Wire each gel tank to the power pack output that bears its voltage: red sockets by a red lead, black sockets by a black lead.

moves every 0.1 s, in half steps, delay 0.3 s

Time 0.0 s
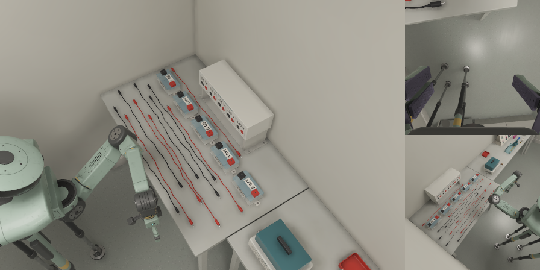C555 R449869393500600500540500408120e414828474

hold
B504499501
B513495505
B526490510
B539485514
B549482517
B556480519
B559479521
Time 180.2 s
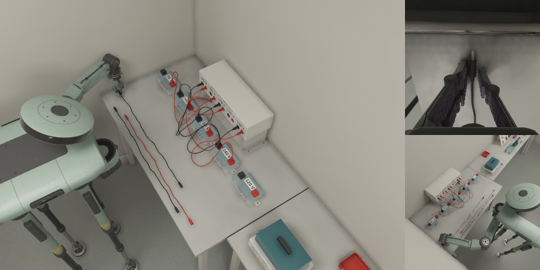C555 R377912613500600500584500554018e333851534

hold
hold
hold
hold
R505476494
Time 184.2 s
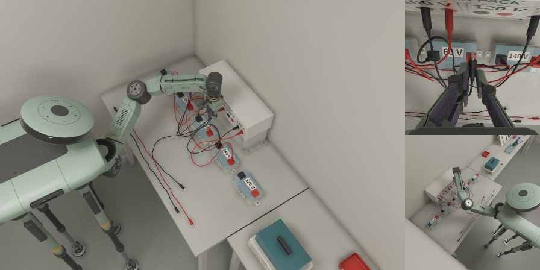C555 R514867534499600499556500417010e425828539

R510516510501500498500
R502506504
hold
hold
R503500502
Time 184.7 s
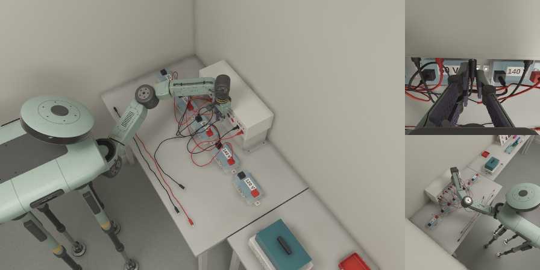C555 R522874538499600500554500416010e434833537

R508500506
R508500506
R508500506
R508500506
R510500507
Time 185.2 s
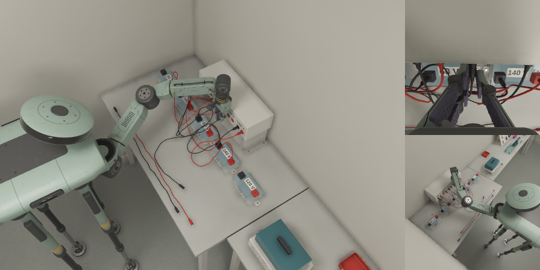C555 R523874538499600500554500416010e435833537

R511500505501500498500
R513500509501500498500
R516500512
R518500513
R518500513
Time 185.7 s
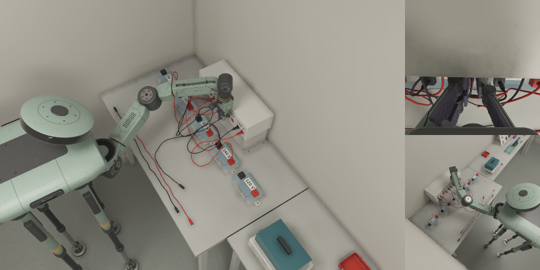C555 R525874540500600500554500416010e438834535

R516502512
hold
hold
R510500507
R505500504
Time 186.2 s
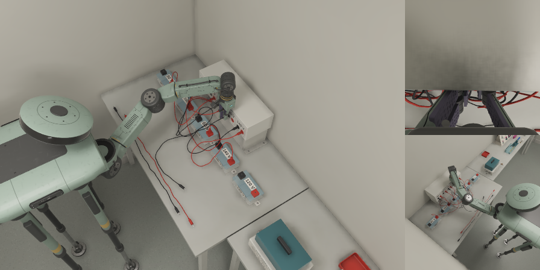C555 R527874541498600499554500416010e442835533

R500500503
R499500502
hold
hold
R500500500500500500510
R500500500500500500508
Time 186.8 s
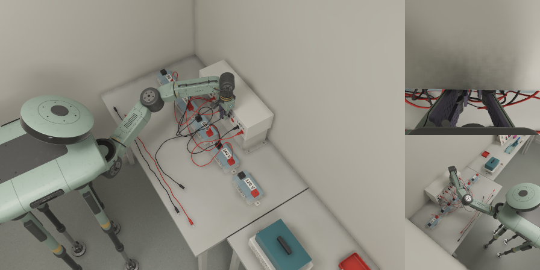C555 R527874541499600499554500416010e440835534

hold
hold
R498494499
R497468498
R493440492e499466484
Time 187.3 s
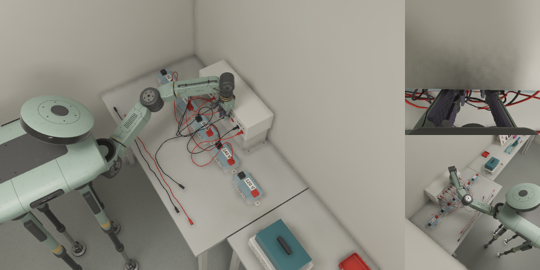C555 R527874541499600499554500416018e440835534

R478428472500508500500e485458489
R462434447500516500500e466462502
R449464431500524500500e450476518
R443494419500532500500e446488527
R441514415500536500500e450500528
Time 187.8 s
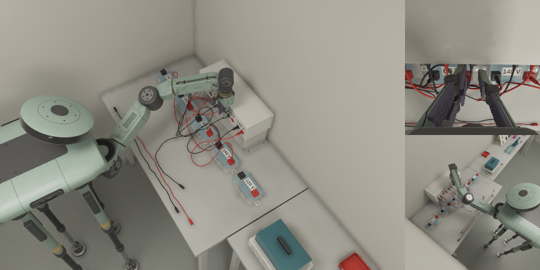C555 R525863538500600500552500415018e439829532

R444520417499538502500e461506523
R446522421499538502500e469508519
R449522423497538500500e475510517
R450522426497538500500e479512515
R448522425499538502500e486512512
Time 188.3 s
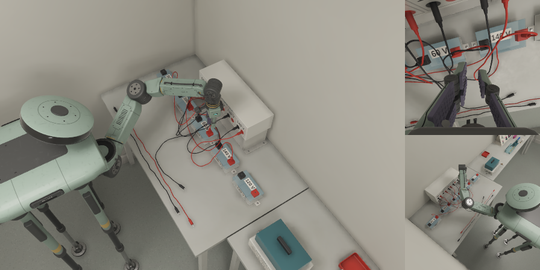C555 R510861518500600501525501403018e426826538

R450520426499538502500e491512509
R449520423499538502500e495512506
R448520425499538502500e501512506
R448520425499538502500e505512504
R448522422499538502500e510512503
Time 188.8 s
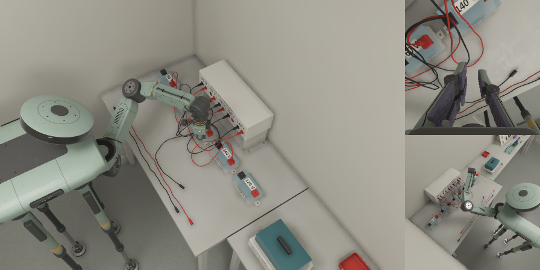C555 R496866498501600501491501400018e420828542

R448522422499538502500e516510499
R446530418497538500500e522514497
R449540423497534500500e526516494
R457556437499530502500e527522497
R470564456499524502500e526528499
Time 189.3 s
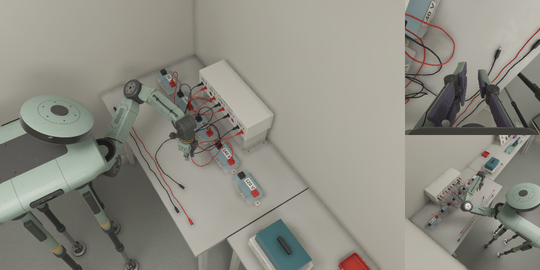C555 R482872478501600501456501410018e422831542

R485560477499514502500e514526505
R496546492
R500524500
hold
hold
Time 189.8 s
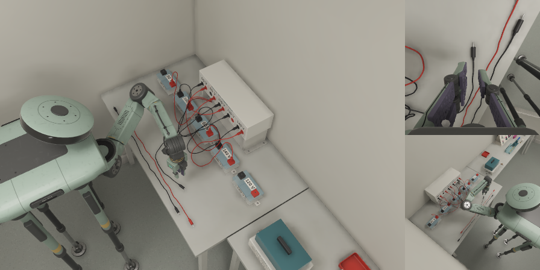C555 R472886463500600501436501423018e428836542

R500500500
R500506500
R500530500
R501556498
R501572498
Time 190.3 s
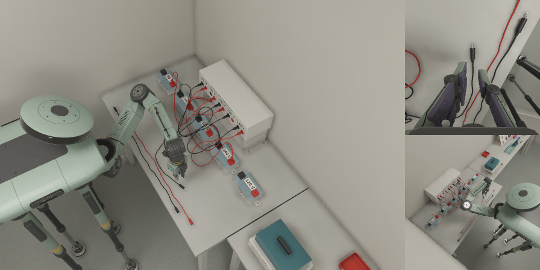C555 R472889463500600500436500423018e428838542

R501574498498500499500e504532508
R500560500e501524506
R500546500
R500532500
R500520500
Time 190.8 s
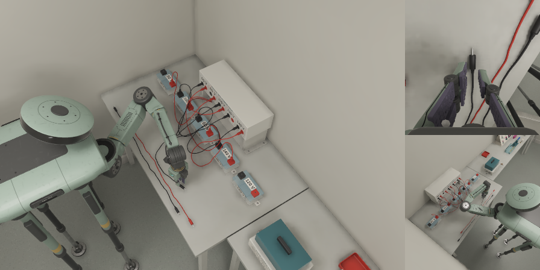C555 R472905463500600500436500423018e430844543

R500510500500500500500
hold
hold
R500500500500500500481
hold
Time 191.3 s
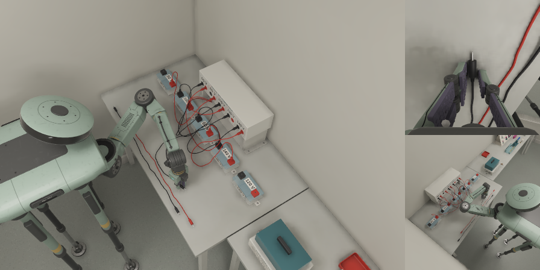C555 R472912463500600500436500423018e430848544

hold
hold
hold
hold
hold
hold
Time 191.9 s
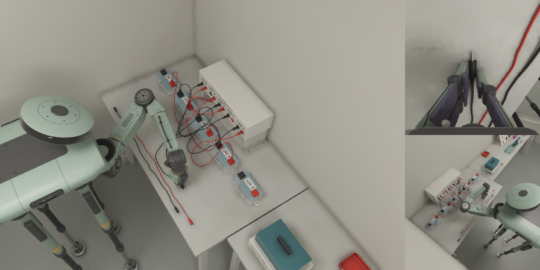C555 R472912463500600500436500423011e431848544

R500474500
R500446500500502500500
R503422502500518500500e495468494
R510410500500538500500e501470491
R526404499502554501500e520474483
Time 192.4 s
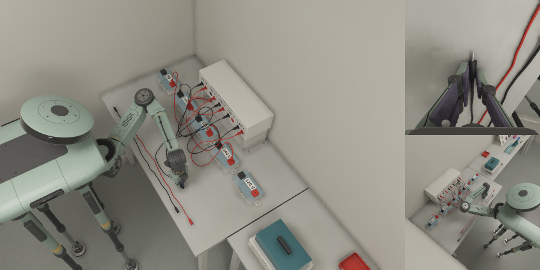C555 R472910463500600499436500423010e430847544

R541414498506562505500e542476469
R554432497522560511500e570460445
R560448496538558516500e587442418
R564462497549554514500
R568470498551554508500
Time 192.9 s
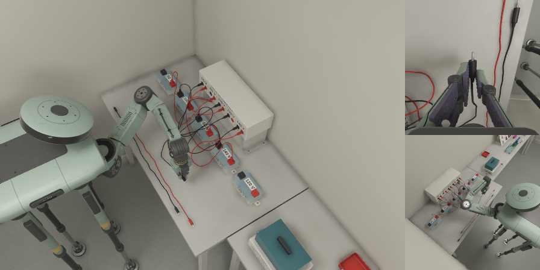C555 R477887463499600501413500451010e433840540

R570476499552556503500e558454411
R572478500554556497500e540448415
R573480501553556492500e523450428
R574484504549556487500e513462445
R577488507549556481500e506472462
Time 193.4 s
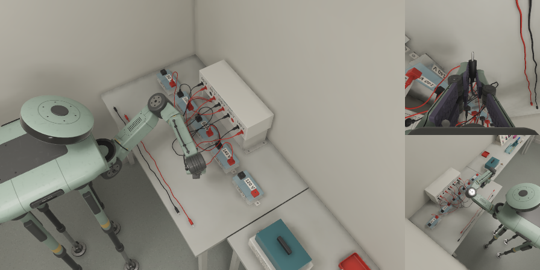C555 R494877462500591542400500500010e453827517

R579492508547556477500e501480478
R579496511544556473500e502504501
R578500515542556469500e501526526
R581508517539558464500e500548547
R583512519535558459500e494560562
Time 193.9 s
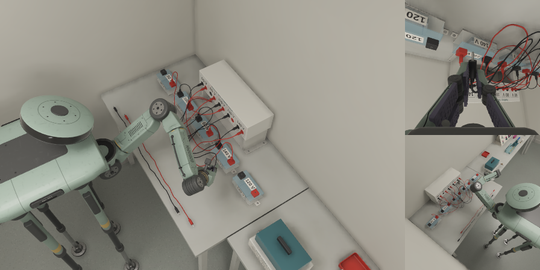C555 R514873463539561569413501548010e457817503

R581522517529556457500e489578573
R575532515525554459500e483578571
R556544511518542469500
R537550507510526480500
R519546501504512491500
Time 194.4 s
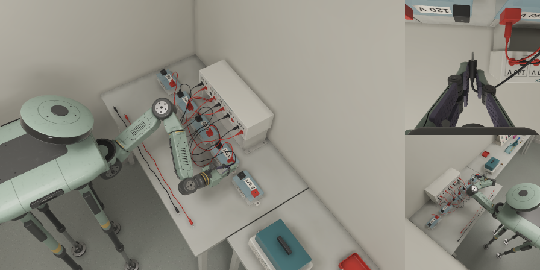C555 R536875468584519552447503585010e456830515

R506538499
R500522500
hold
hold
hold
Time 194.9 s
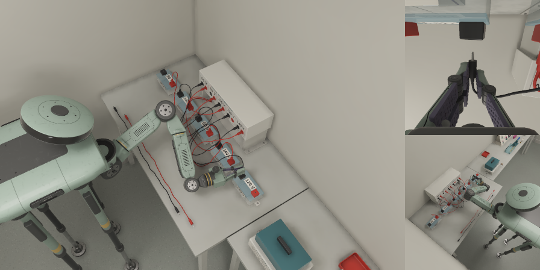C555 R545885469594500534466502594010e456841521

R501504498
R500508497503500500500
R500510497
R500510500
R500510500
R500512500
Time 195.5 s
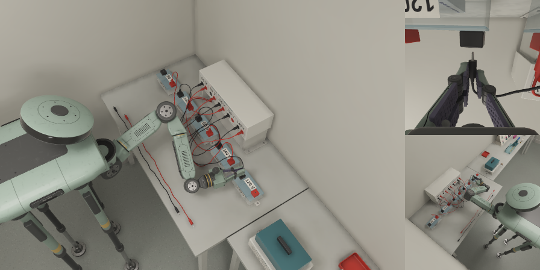C555 R545887469594500534466502594010e457843521

R500512500
R500514500
R500524500
R500534500
R500534500
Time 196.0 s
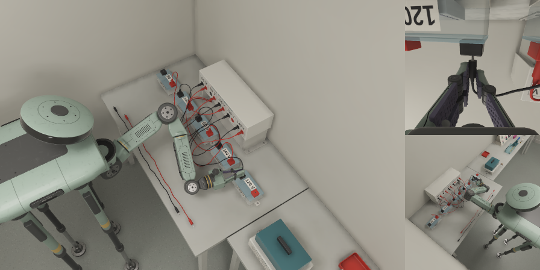C555 R545890469594499534466501594010e458845521

R502536501
hold
hold
R500520500
R500512500
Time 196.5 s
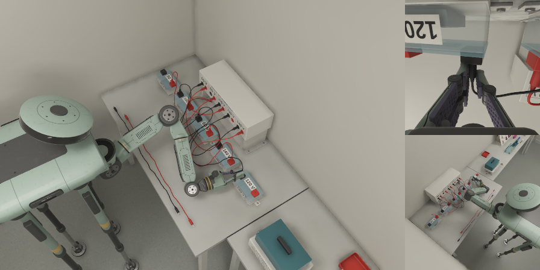C555 R545893469594496534466502594010e460848520

R500506500
R500500500
R500498500
Re498488499
hold
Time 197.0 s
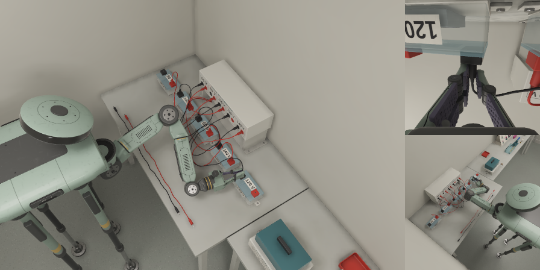C555 R545893469594498534466501594010e459847520

hold
hold
R500498500500500500510
R500498500500500500508
hold
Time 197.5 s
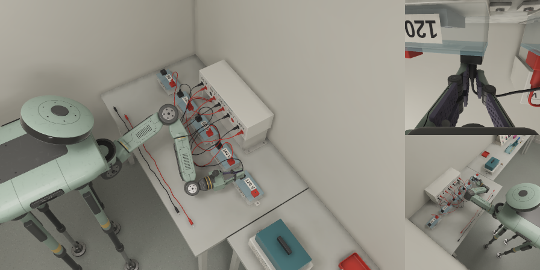C555 R545893469594499534466501594010e459846520

R500502500
R486498495
R461488486
R444466482496494505500
R449438482494482515500
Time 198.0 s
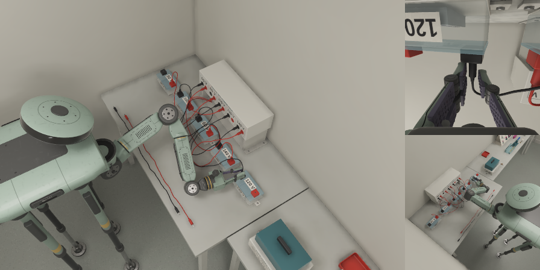C555 R545892469594499534466501594018e459846520

R459420492487468528500
R462416504478452536500
R459430519471444540500e514478473
R446454533465444541500e497444473
R435472542462442539500e477418481
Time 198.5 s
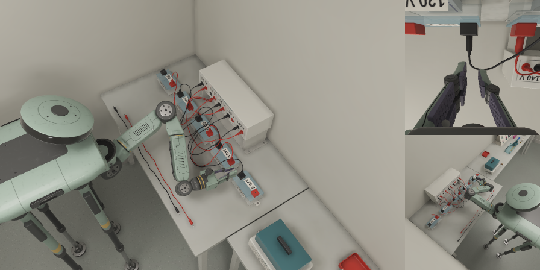C555 R533881466589512545455502589018e457840520

R428486544458442534500e466426492
R431498544454442529500e463452510
R433504545451442523500e460476528
R433504545449440519500e457496543
R435504542446440513500e453514555
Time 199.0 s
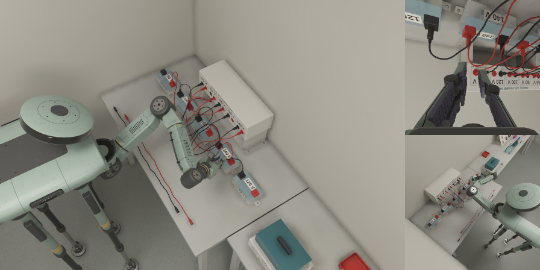C555 R518869475546556569416502555018e454826515

R439504540445442507500e446528564
R439504540446442503500e423514568
R439504540445442497500e405510569
R442502539447442491500e395526572
R441502541453438486500e390540569
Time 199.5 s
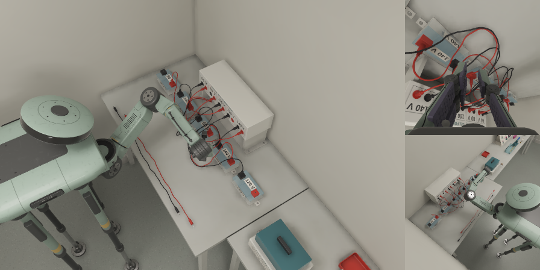C555 R501870486504589546400502505018e442826527

R438502544465434487500e387534556
R434500546480430490500e391516537
R429500553492426497500e393500521
R428502554498424499500e395488508
R428502554500422500500e396486501
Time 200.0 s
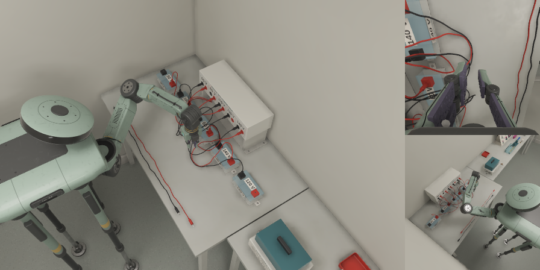C555 R485871497499600504413501450018e414832545

R427502553500424503500e399486493
R426504555500424503500e404500492
R428504554499424502500
R427504556499420502500
R426502555502422501500
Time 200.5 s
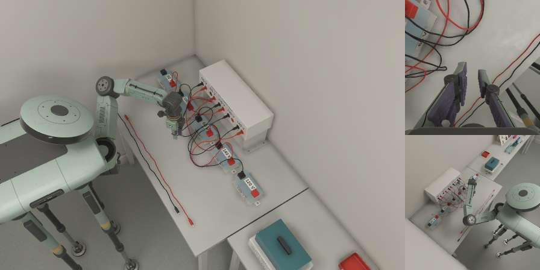C555 R466871512501600500467500406018e385830548

R426504555502422501500e407488462
R426504555499422502500e409486456
R426504555499424502500e415486450
R424504556502424501500
R420504558502422501500
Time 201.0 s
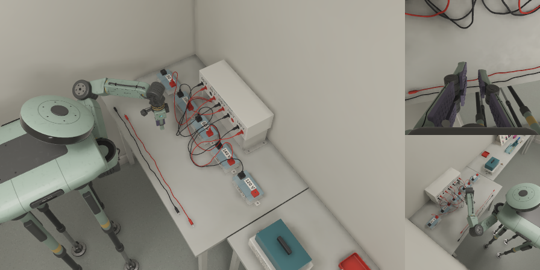C555 R446872527501600500538500408018e359830542

R419504560500422500500
R419506560500424500500e441506452
R417506563500424503500
R414504564500424503500e453506456
R414508564502424501500e458512459
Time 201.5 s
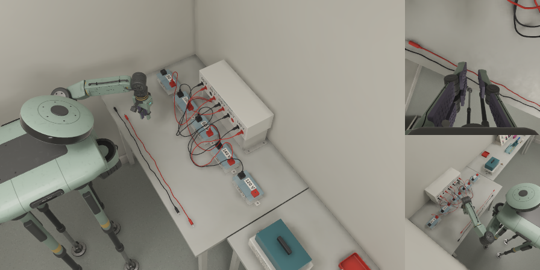C555 R425874542501600500590499456018e337829529

R412516562500426500500e462522467
R420530558500432500500e467524474
R441548544502446501500
R463558527502462501500
R485554511502482501500
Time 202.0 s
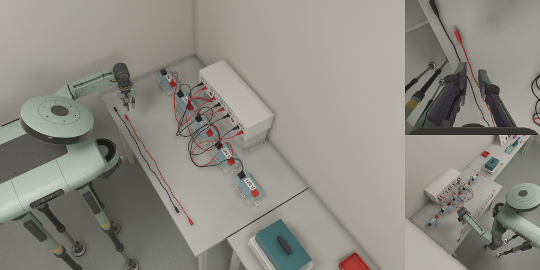C555 R402876560501600499597500526018e324833518

R496540505
R502518501
hold
hold
R500500500
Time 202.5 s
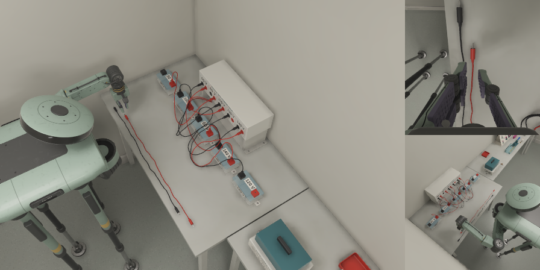C555 R393889567500600500585500553018e320839515

R500514500
R500542500
R500566500e495526504
R500576500500502500500e495528504
R498570499
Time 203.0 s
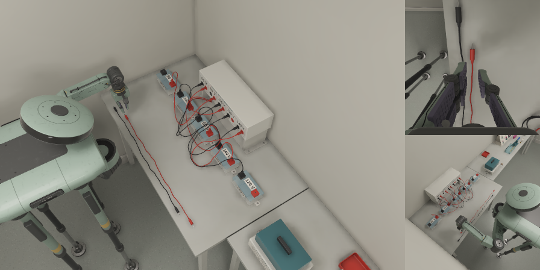C555 R393890567500600500585500553018e319839515

R500552500
R500538500
R500526500
R500518500
hold
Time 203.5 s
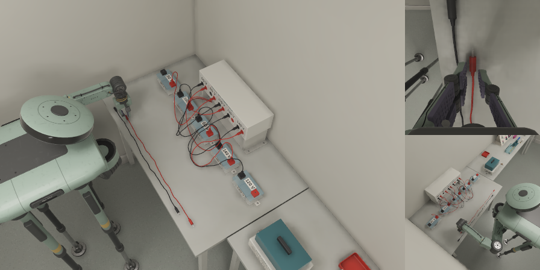C555 R393908567500600500585500552018e318847517

hold
R500500500498500499481
hold
hold
hold
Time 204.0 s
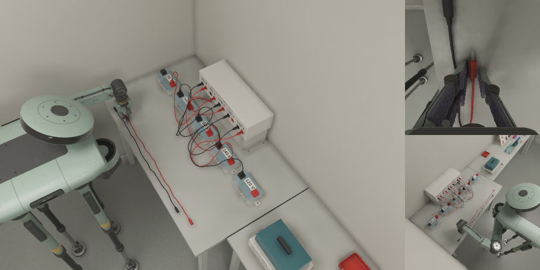C555 R393912567500600500585500552018e318849517

hold
hold
hold
hold
R506474492
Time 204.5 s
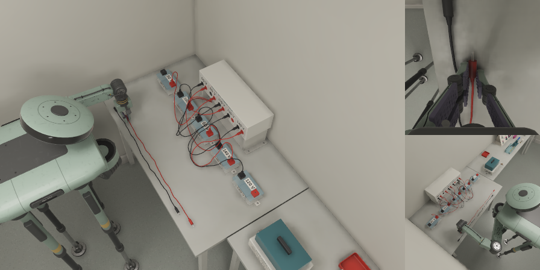C555 R393912567500600499585500552010e318850517

R512448484e505468496
R515424476500508503500e508456496
R521414471499516502500e511458498
R536412467500524500500e518460506
R553418465498526499500e527460517
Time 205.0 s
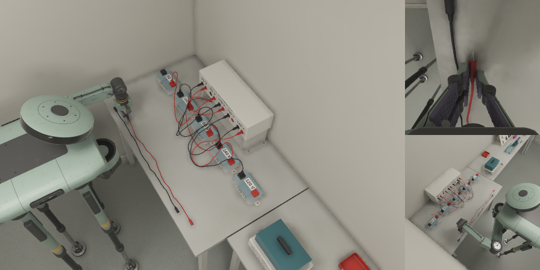C555 R395906565500600500585500552010e318846516

R569432464498528499500
R583446461497532500500
R593462461499534502500
R595472465500532500500e567472551
R598476465500532497500e571474549
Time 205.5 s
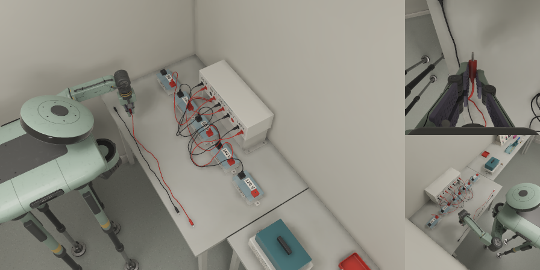C555 R406884556500600500594500534010e324836519

R598476465500534497500e576480548
R599476463498536499500e585488552
R599476463498534499500e592512560
R598476465501534498500e599512555
R598478465501536498500e601500541
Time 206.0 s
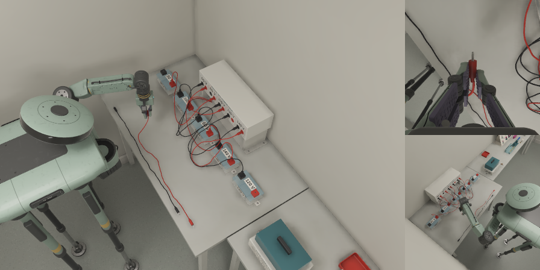C555 R431876546499600500600501503010e343828533

R598476465500536500500e602486527
R598476465498534499500e603484518
R599476463498534499500e605486512
R599476463501536498500e604488507
R599478466501536498500e604490499
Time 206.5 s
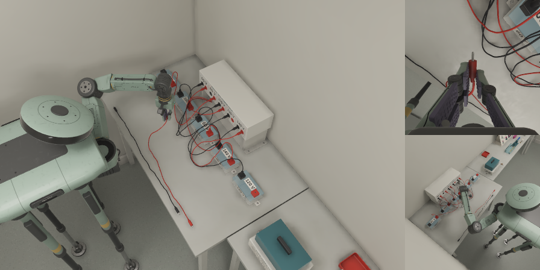C555 R457869536499600500595501470010e370828545

R598480470500534497500e602494493
R603486478500532497500e604498487
R605492485501530498500
R606504498501530498500
R605514509501530498500
